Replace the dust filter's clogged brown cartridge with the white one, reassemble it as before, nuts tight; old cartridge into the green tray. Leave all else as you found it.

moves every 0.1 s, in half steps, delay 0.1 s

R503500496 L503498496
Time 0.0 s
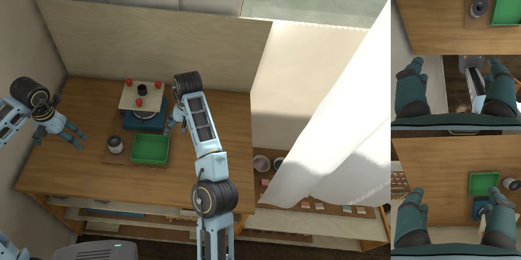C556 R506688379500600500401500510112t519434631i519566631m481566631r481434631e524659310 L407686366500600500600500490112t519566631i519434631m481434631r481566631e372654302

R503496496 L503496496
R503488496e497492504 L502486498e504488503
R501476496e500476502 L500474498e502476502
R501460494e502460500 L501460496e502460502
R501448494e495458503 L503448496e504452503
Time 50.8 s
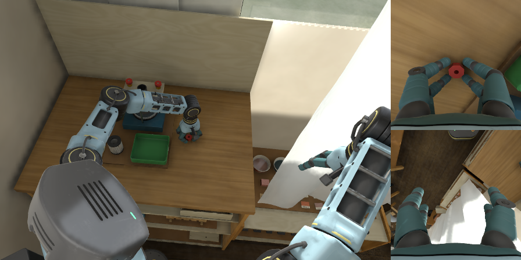C556 R589642312500600500450500586112t519434631i519566631m481566631r481434631e543613256 L511757417500600500404500471025t518521631i519480630m481480630r481521630e446670391

L498444498500518500500
L500412498500540500500t500501500
L498386498500558500500
L496368499500568500500e473456506
L485362506500570500500e469454505
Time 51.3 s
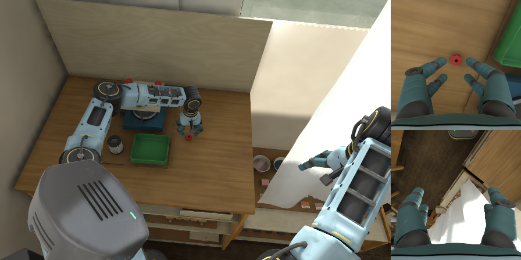C556 R589642312500600500450500586112t519434631i519566631m481566631r481434631e543613256 L511742417500600500400500495034t518525631i519475631m481475631r481525631e442666392

L469364516500572500500e467454505
L451372527500572500500
L434378536500572502500
L418390544500572502500
L407404551500572502500
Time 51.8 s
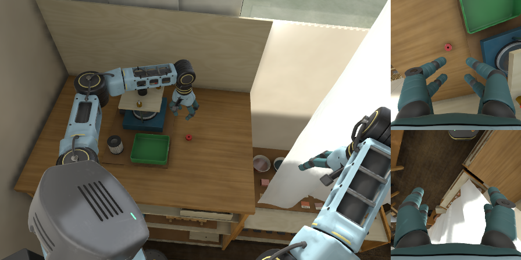C556 R589642312500600500450500586112t519434631i519566631m481566631r481434631e543614256 L502715423501600500411501545034t518525631i519475631m481475631r481525631e432657392

L396426559500572500500
L385450565500572502500
L378472570500572502500
L374486572502570502500
L374494572502570500500
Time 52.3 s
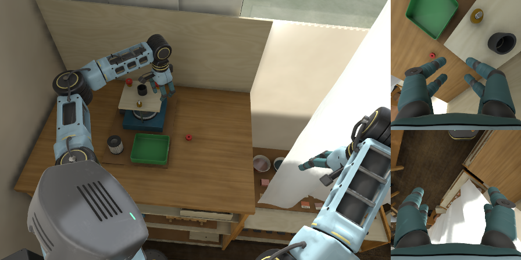C556 R588642312500600500450500586112t519434631i519566631m481566631r481434631e543614256 L480702436500600499446501584034t518525631i519475631m481475631r481525631e420654390

L374498572502572500500
L376498570502572500500
L380498569502572502500
L396498559502570502500
L418498546502570502500
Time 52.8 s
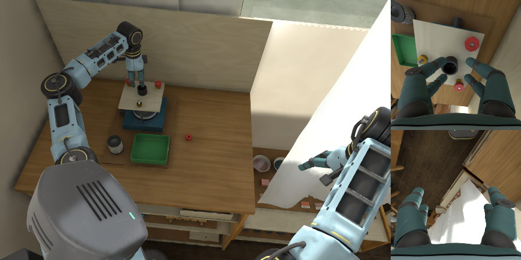C556 R588642312500600500450500586112t519434631i519566631m481566631r481434631e543614256 L454702452501600499495501600034t518525631i519475631m481475631r481525631e413654387

L445498528502558500500
L472498514502538500500
hold
hold
hold
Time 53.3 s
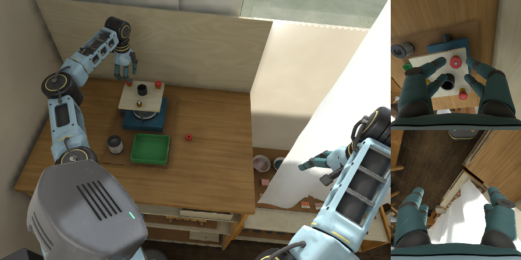C556 R589642312500600500450500586112t519434631i519566631m481566631r481434631e543614256 L445702457500600500527500596034t518525631i519475631m481475631r481525631e413654387

hold
L499518496t500495500i500505500m500505500r500495500
L499536496500502500500
L499546496t500495500i500505500m500505500r500495500
L499542496t500495500i500505500m500505500r500495500
L499528496502498500500t500495500i500505500m500505500r500495500
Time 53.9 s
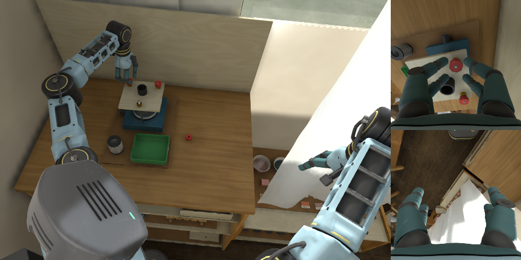C556 R588642312500600500450500586112t519434631i519566631m481566631r481434631e543614256 L445707457500600500528500596025t518521631i519479631m481479631r481521631e413655387

L499512496502496500500t500495500i500505500m500505500r500495500
L499502496500494500500t500495500i500505500m500505500r500495500
L501498496500486500500t500495500i500505500m500505500r500495500
L501498496500450500500t500495500i500505500m500505500r500495500
L501496496500408500500i500505500m500505500r500495500
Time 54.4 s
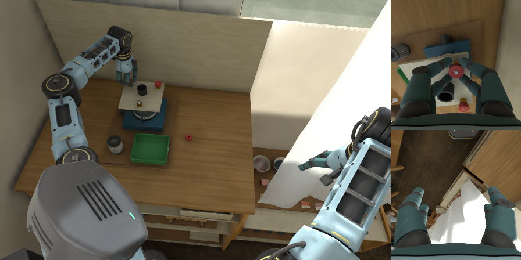C556 R588642312500600500450500586112t519434631i519566631m481566631r481434631e543614256 L445711457500600500524500597010t518513631i519486631m481486631r481514631e412655387

L499496496500374500500t500500499i500505500m500505500r500495500
L499496496500358500500t500501500i500505500m500505500r500495500
L499498496500352500500i500505500m500501500r500495500
L499498496500348500500t500491497i500512494m500512494r500488494
L498498498500348500500t500482492i500523486m500524486r500476486
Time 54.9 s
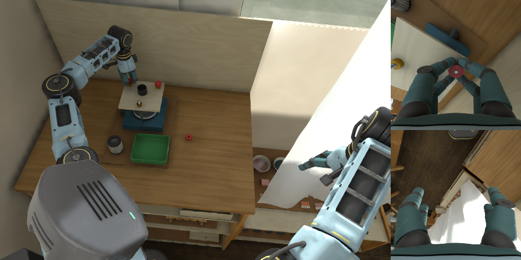C556 R589642312500600500450500586112t519434631i519566631m481566631r481434631e543614256 L445710457500600500444500583004t518512631i519492632m481491632r481509632e412655387

L498498498500348500500t500478487i500531477m500532478r500468477
L499496496500348500500t500481489i500529479
L499496496500348500500t500481489i500529479m500530479
L499494496500348500500i500526481r500475481
L499494496500348500500m500527481r500475482
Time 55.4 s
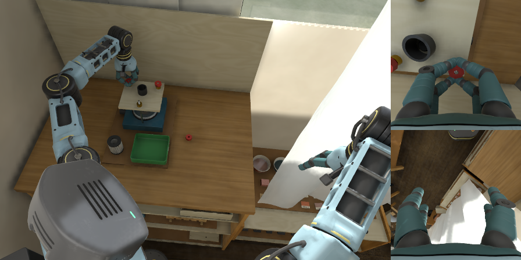C556 R589642312500600500450500586112t519434631i519566631m481566631r481434631e543614256 L445711457500600500400500498000t520505628i519498629m481496629r481502628e412655387

L497494493500348500500t498483490m500527481
L499494494500348500500
L499494494500348500500
L499494494500348500500
L499494494500348500500
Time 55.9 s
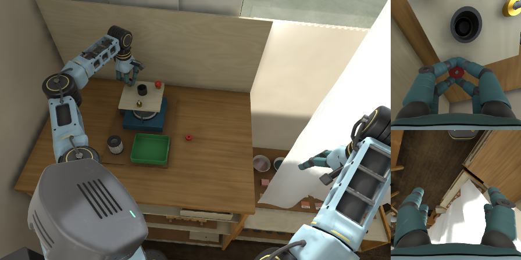C556 R589642312500600500450500586112t519434631i519566631m481566631r481434631e543614256 L445711458500600500468500405000t520505628i519498629m481496629r481501628e412655387

L499494494500348500500
L501494494500348500500
L501494494500348500500
L501494494502348500500
L501494494500348502500
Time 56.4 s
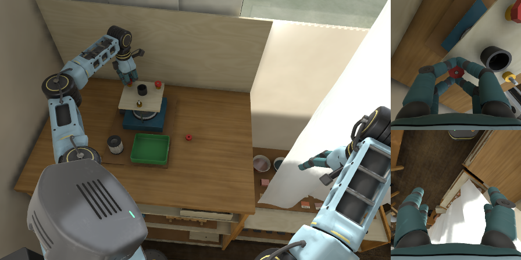C556 R588642312500600500450500586112t519434631i519566631m481566631r481434631e543614256 L445711457500600499571499429000t520505628i519498629m481496629r481501628e412655387

L501494496500348502500
L501494496500348500500
L501494496502348500500
L501494496502356500500
L500494498500396500500
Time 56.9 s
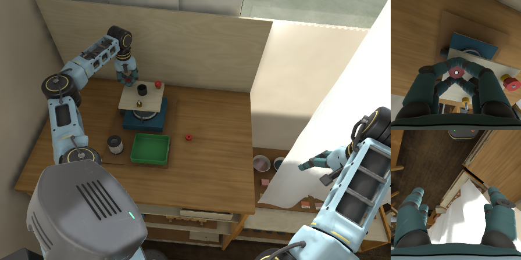C556 R588642312500600500450500586112t519434631i519566631m481566631r481434631e543614256 L445711457500600500595500532000t520505628i519498629m481496629r481501628e412655387

hold
L500494498500480500500
hold
hold
hold
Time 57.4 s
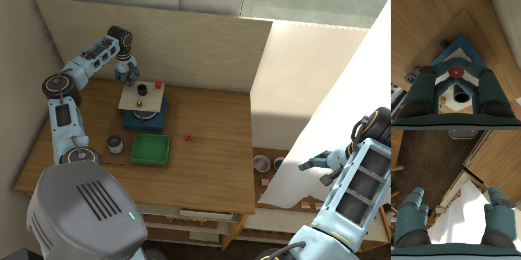C556 R588642312500600500450500586112t519434631i519566631m481566631r481434631e543614256 L445711457500600500571501571000t520505628i519498629m481496629r481501628e412655387

L500494498500504500500t499485492i500523484m500525483r500478485
Lt499495497i500510493m500511493r500491494
L500494498502506498500t499507501i500493500m500494500r500508501
L500494498502514498500t499511503i500487503m500488502r500515503
L499494496502552500500t499512503i500486503m500487502r500516503
L499496496500594500500t499509502i500488502m500488502r500514502
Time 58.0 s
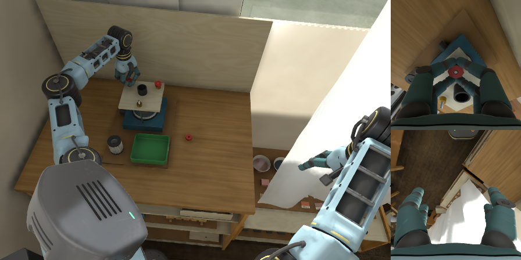C556 R589642312500600500450500586112t519434631i519566631m481566631r481434631e543614256 L445710457500600500573500569003t520510629i519491629m481492629r481507629e412655387

L499498496500628500500t499503501i500493501r500506501
L498498498500644500500t499499500i500499500m500499500r500500501
L498498498500650500500t500498500i500502500m500502500r500498500
L499498496500652500500r500498500
L499498496500652500500i500502500m500502500
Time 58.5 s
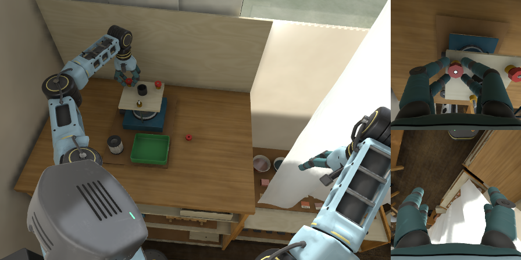C556 R589642312500600500450500586112t519434631i519566631m481566631r481434631e543614256 L445710457500600500600500490019t518517631i519482631m481482631r481518632e412655387

L499498496500652500500
L499498496500652500500
L499498496500652500500
L499498496500652500500
L501498496500652500500
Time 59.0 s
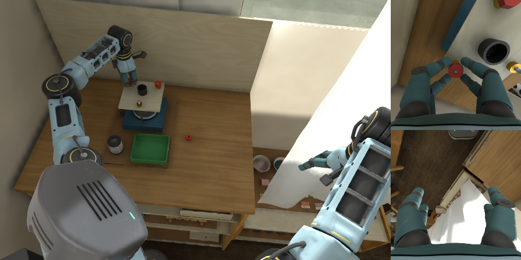C556 R589642312500600500450500586112t519434631i519566631m481566631r481434631e543614256 L445710457500600500535500406016t519516631i519484631m481484631r481517631e412655387

L501498496500652500500
L498498498500652500500
L498498498500652500500
L498496498500652500500
L501496496500652500500
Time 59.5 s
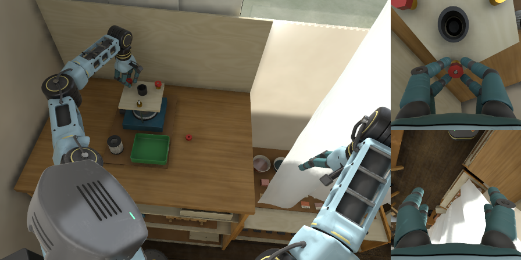C556 R589642312500600500450500586112t519434631i519566631m481566631r481434631e543614256 L445710457500600500432500427016t519516631i519484631m481484631r481517631e412655387

L499498496500652500500
L499498496500652500500
L499498496500652500500
L499498496500652500500
L501498496500652500500
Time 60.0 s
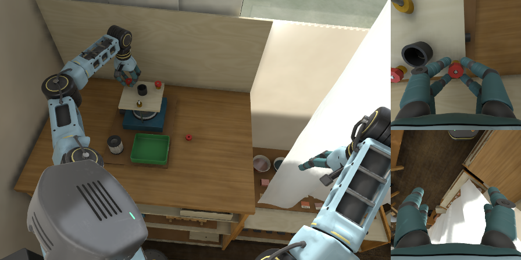C556 R589642312500600500450500586112t519434631i519566631m481566631r481434631e543614256 L445710457500600500404500529016t519516631i519484631m481484631r481517631e412655387

L501498496500652500500
L501498496500652500500
L499498496500652500500
L499498496502644500500
L499498496502602500500
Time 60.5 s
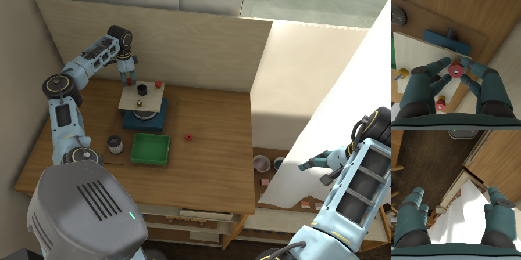C556 R589642312500600500450500586112t519434631i519566631m481566631r481434631e543614256 L445710457500600499473501596016t519516631i519484631m481484631r481517631e413656387

L499498496502556500500
hold
L498498498500504500500
hold
hold
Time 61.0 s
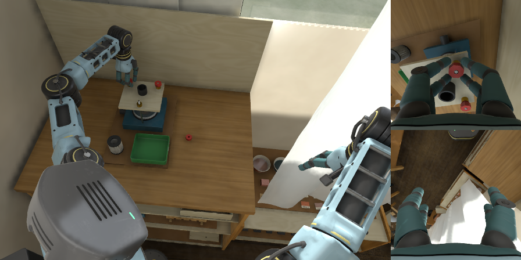C556 R588642312500600500450500586112t519434631i519566631m481566631r481434631e543614256 L445710457500600500529500596016t519516631i519484631m481484631r481517631e412655387

hold
L501496496500498500500t500494500i500506500m500505500r500494500
L499496496500488500500
L499496496500450500500t500494500i500506500m500505500r500494500
L499498496500404500500t500496500i500506500m500505500r500494500
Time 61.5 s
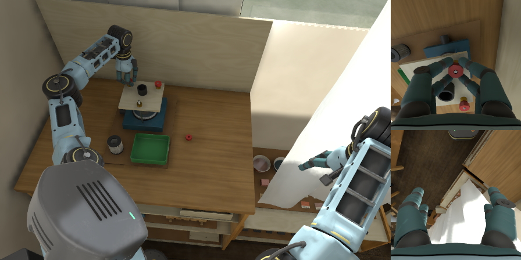C556 R589642312500600500450500586112t519434631i519566631m481566631r481434631e543614256 L445710457500600500525500597007t519511632i519488631m481487631r481512631e413656387

L499498496500370500500t500500499i500506500m500501500r500494500
L501498496500354500500t500498499i500502499m500502499r500498499
L499498496500350500500t500492497i500509496m500510496r500491496
L499498496500348500500t500486495i500517491m500518492r500483491
L499498496500348500500t500485493i500521488m500522489r500479488
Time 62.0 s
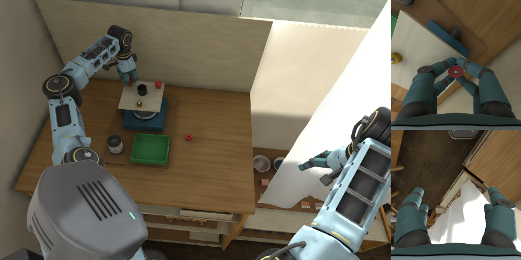C556 R589642312500600500450500586112t519434631i519566631m481566631r481434631e543614256 L445710457500600500445500583000t519508631i519493631m481490631r481507631e413656387

L501496496500348500500t500486493i500521488m500520489
L501496496502348500500r500480488
L499496496502348500500r500481489
L499496496500348500500
L499496496500348500500
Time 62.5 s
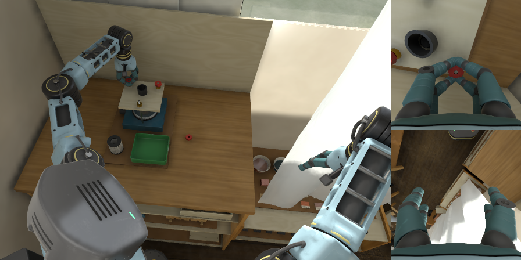C556 R588642312500600500450500586112t519434631i519566631m481566631r481434631e543614256 L445710457500600500403500476000t520503629i519496630m481494630r481504630e412655387

L499496496500346500500
L499496496500346500500
L499496496502348500500
L499496496502348500500
L499496496502348500500
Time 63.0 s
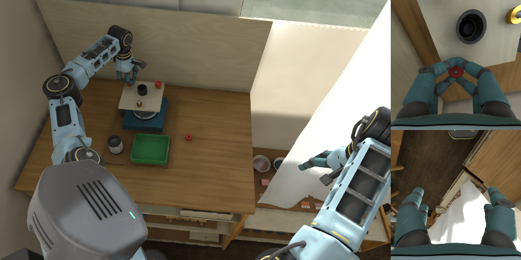C556 R589642312500600500450500586112t519434631i519566631m481566631r481434631e543614256 L445710457500600500478500402000t520504629i519496630m481494630r481504630e413656387

L499496496500348500500
L499496496500348500500
L499496496500348500500
L499496496502348500500
L499496496502348500500
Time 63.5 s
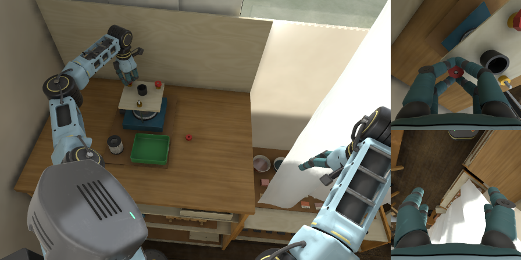C556 R589642312500600500450500586112t519434631i519566631m481566631r481434631e543614256 L445710457500600499578500437000t520504629i519496630m481494630r481504630e413656387

L501496496502346500500
L501496496500346500500
L501496496500348500500
L499496496500356500500
L499496496500398500500
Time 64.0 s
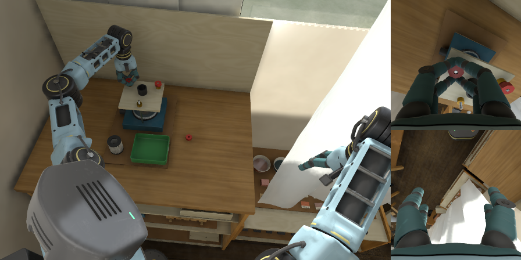C556 R588642312500600500450500586112t519434631i519566631m481566631r481434631e543614256 L445710457500600500595500532000t520503629i519496630m481494630r481504630e413656387

L499496496500444500500
hold
hold
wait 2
L501496496502502500500t499491495i500516490m500516491r500484490
L501496496502504500500t499499498i500506496m500506496r500494496
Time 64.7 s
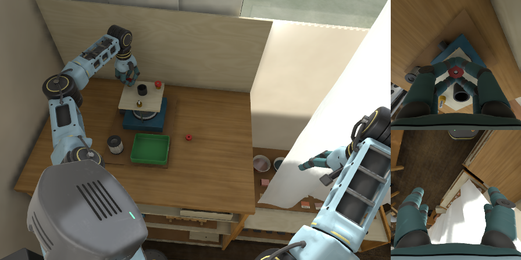C556 R589642312500600500450500586112t519434631i519566631m481566631r481434631e543614256 L445710457500600499571500571000t520503629i519496630m481494630r481504630e413656387

L499496496500506500500t499509501i500493500m500494500r500507500
L499496496500514500500t499512502i500489501m500490501r500511501
L501496496500550500500t499512503i500488502m500490502r500511502
L499496496500592500500i500489502m500491502r500510502
L499498496500626500500t499502500i500495501m500496501r500504501
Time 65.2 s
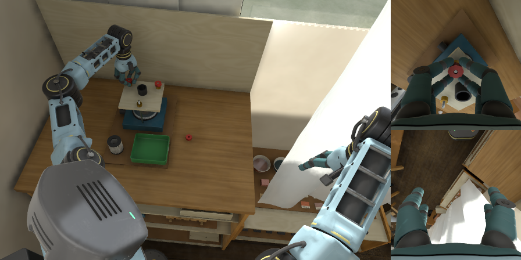C556 R589642312500600500450500586112t519434631i519566631m481566631r481434631e543614256 L445710457500600500578500563011t519514631i519487631m481486630r481513631e413656387

L499498496500642500500i500499500m500499500r500501500
L499498496500650500500i500502500m500501500r500499500
L499498496500652498500
L499498496500652498500
L499498496500652500500
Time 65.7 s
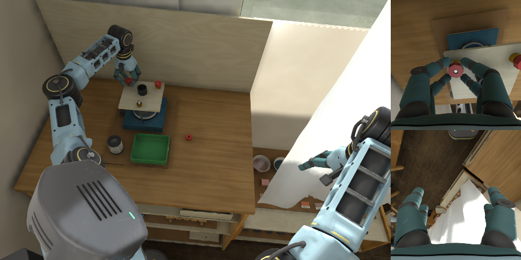C556 R588642312500600500450500586112t519434631i519566631m481566631r481434631e543614256 L445710457500600500598500479017t518516631i519483631m481483631r481517631e413656387

L499498496500652500500
L499498496500652500500
L499498496500652500500
L499498496500652500500
L499496496500652500500
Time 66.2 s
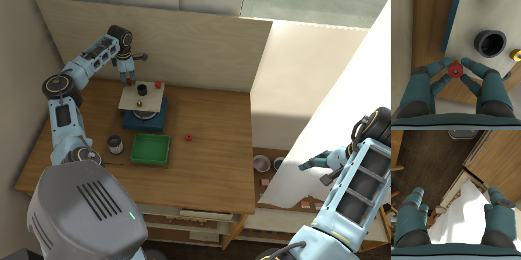C556 R589642312500600500450500586112t519434631i519566631m481566631r481434631e543614256 L445710457500600500514500401016t518516631i519484631m481484631r481517631e412656387

L499498496500652500500
L499498496500652500500
L499498496500652500500
L499498496500652500500
L501498496500652500500
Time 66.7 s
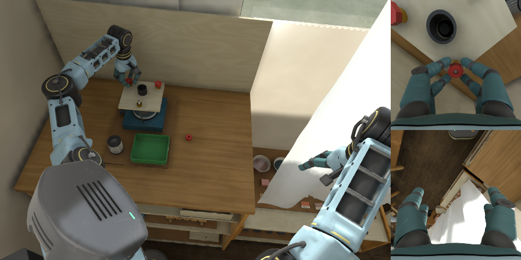C556 R589642312500600500450500586112t519434631i519566631m481566631r481434631e543614256 L445710457500600500417500444016t518516631i519484631m481484631r481517631e412656387

L501498496500652500500
L499498496500652500500
L499498496500652500500
L499498496500652500500
L499498496500652500500
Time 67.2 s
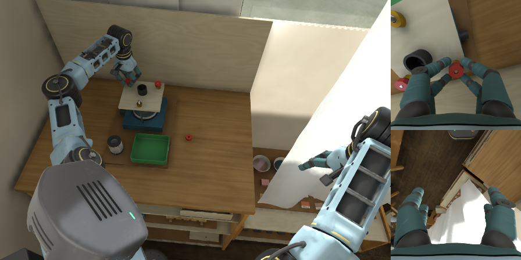C556 R589642312500600500450500586112t519434631i519566631m481566631r481434631e543614256 L445710457500600500408500539016t518516631i519484631m481484631r481517631e412656387

L499498496500652500500
L499498496500652500500
L499498496502644500500
L499498496502602500500
L499498496502554500500
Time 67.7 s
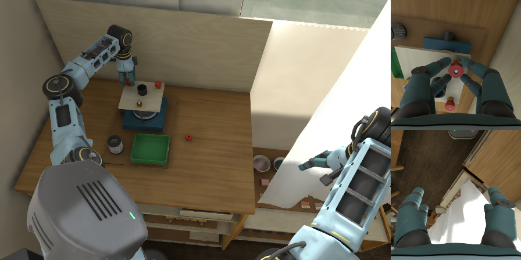C556 R589642312500600500450500586112t519434631i519566631m481566631r481434631e543614256 L445710457500600499505501600016t518516631i519484631m481484631r481517631e413656387

hold
L499498496500504500500
hold
hold
hold
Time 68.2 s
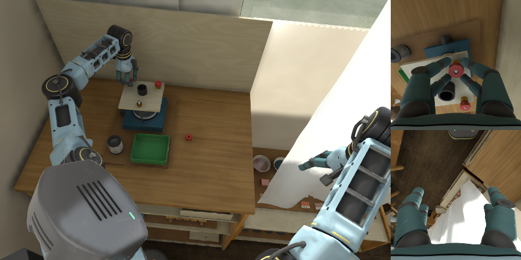C556 R589642312500600500450500586112t519434631i519566631m481566631r481434631e543614256 L445710457500600500528500596016t518516631i519484631m481484631r481517631e412656387

L499498496500498500500t500496500i500506500m500505500r500494500
L499498496500488500500
L501498496500448500500t500496500i500506500m500505500r500494500
L501498496500404500500t500495500i500506500m500505500r500494500
L499498496500370500500t501500500i500506500m500506500r500494500
L499498496500356500500t500501500i500505500m500506500r500494500
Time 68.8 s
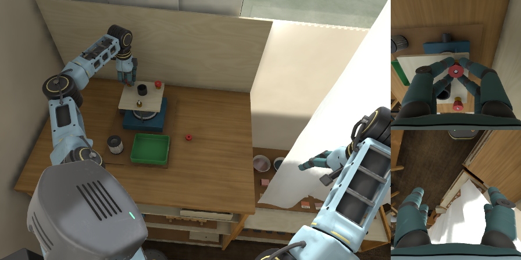C556 R588642312500600500450500586112t519434631i519566631m481566631r481434631e543614256 L445710457500600500504500600005t518512631i519491632m481489631r481510631e413656387

L499496496502350500500t500500499i500502499m500504499r500498499
L499498496502348500500t500493497i500509495m500509495r500490495
L498498498500348500500t500487495i500517490m500517491r500482490
L498498498500348498500t500485494i500522487m500522488r500477487
L499496496500348500500t500488495m500521488r500478487
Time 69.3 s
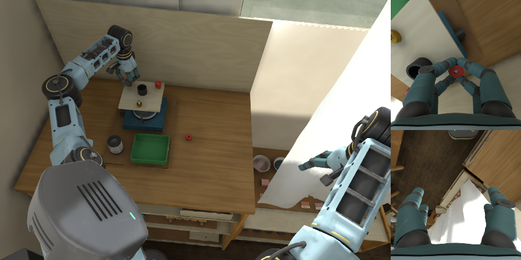C556 R589642312500600500450500586112t519434631i519566631m481566631r481434631e543614256 L445710457500600500414500551000t519509630i519495631m481493631r481506631e412656387

L499496496500348500500
L499496496500348500500
L499496496500348500500
L499494494502348500500m500518489r500482490
L499494494502348500500
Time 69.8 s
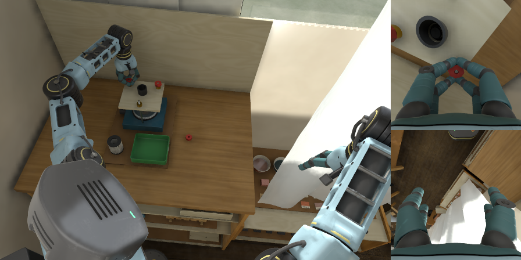C556 R589642312500600500450500586112t519434631i519566631m481566631r481434631e543614256 L445710457500600500416500445000t519507629i519495630m481495630r481503630e413656387

L499494494502348500500
L499494494500348500500
L499496494500348500500
L499496494500348500500
L501494494502348500500
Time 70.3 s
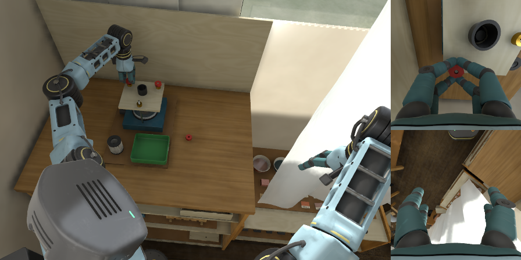C556 R588642312500600500450500586112t519434631i519566631m481566631r481434631e543614256 L445710457500600499512499401000t519507629i519495630m481495630r481503630e413656387

L501494494502348500500
L501496494502348500500
L501496496500348500500
L501494496500348500500
L501494496500348500500
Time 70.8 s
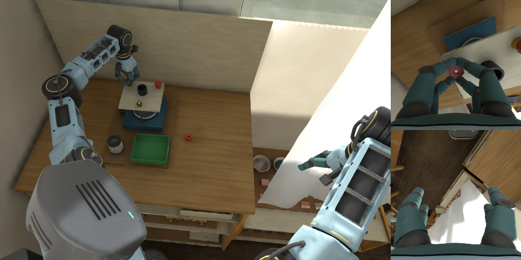C556 R588642312500600500450500586112t519434631i519566631m481566631r481434631e543614256 L445710457500600500594500466000t519507629i519495630m481495630r481503630e412656387

L501496496502348500500
L501496496502356500500
L501496496500396500500
L500496498500444500500
hold
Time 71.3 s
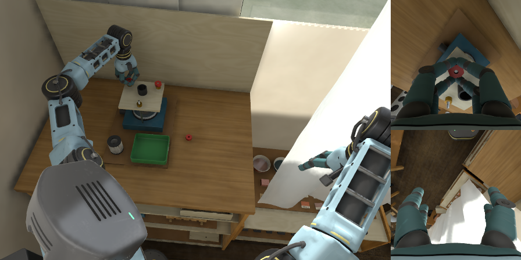C556 R588642312500600500450500586112t519434631i519566631m481566631r481434631e543614256 L445710457500600500577500564000t519507629i519495630m481495630r481503630e412656387

hold
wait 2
Lt499495498i500511495m500510496r500491496
L499494496500504500500t500501500i500501500m500501500r500501500
L499496496500506500500t500502500i500498500m500498500r500502500
L499496496500514500500t500504499i500497499m500496499r500504499
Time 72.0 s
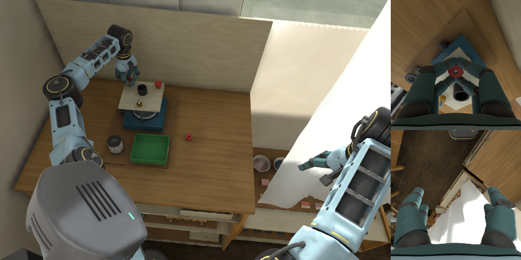C556 R588642312500600500450500586112t519434631i519566631m481566631r481434631e543614256 L445710457500600500571500571000t519506629i519495631m481494631r481504630e413657387

L499496496500552500500t500508500i500491499m500492499r500510499
L499496496500594498500t499510501i500490499m500491500r500512500
L499496496500628498500t499506502i500490500m500491501r500512501
L497498495500642500500t499501501i500495500m500493501r500505501
L499498496502648500500t500499501i500500501m500499501r500501501
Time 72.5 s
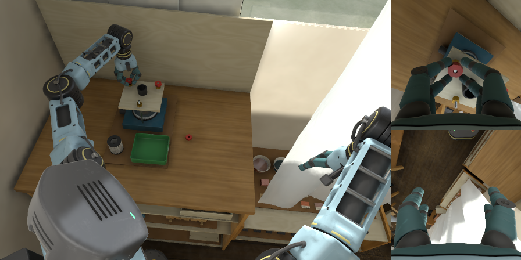C556 R589642312500600500450500586112t519434631i519566631m481566631r481434631e543614256 L445709457500600499591500542015t519516630i519485630m481486630r481514630e413657387

L499500496502652500500m500501500r500498500
L499498496500652500500m500502500
L499498496500652500500i500501500r500499500
L499498496500652500500
L499498496500652500500
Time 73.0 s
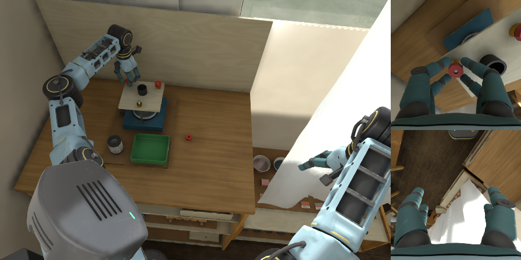C556 R589642312500600500450500586112t519434631i519566631m481566631r481434631e543614256 L445709457500600500580500439016t519516631i519483631m481483631r481516631e413657387

L499498496500652500500
L499498494500652500500
L499498494500652500500
L499498496500652500500
L499498496500652500500
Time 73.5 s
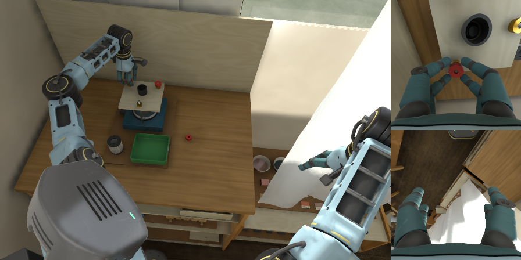C556 R589642312500600500450500586112t519434631i519566631m481566631r481434631e543614256 L445709457500600500481500402016t519516631i519484631m481484631r481516631e412656387

L499498496500652500500
L499498496500652500500
L499498496500652500500
L499498496500652500500
L499498494500652500500
